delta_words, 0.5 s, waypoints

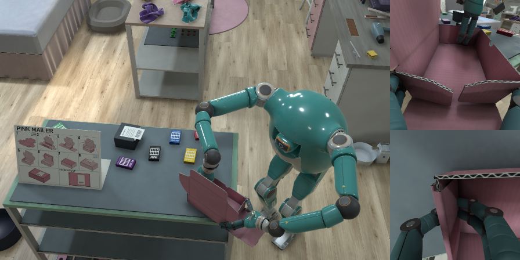R 32 1591 1111, -22 98 -1, 75 16 -64, 6, tips 0 -14 142, 12 9 145, -12 9 146. L 178 1582 966, -72 39 58, 62 -3 79, 126, tips 0 93 133, 12 -86 138, -12 -84 140. Base. Camera 2467, 0 73 68, 100 0 0

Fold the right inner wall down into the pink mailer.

R up 2 near 1 tipaway 4 cw 1 tipleft 3 open 4t500498500i500502500m500502500 L left 1 tipaway 0t500507495i500488493m500488493 B500500500
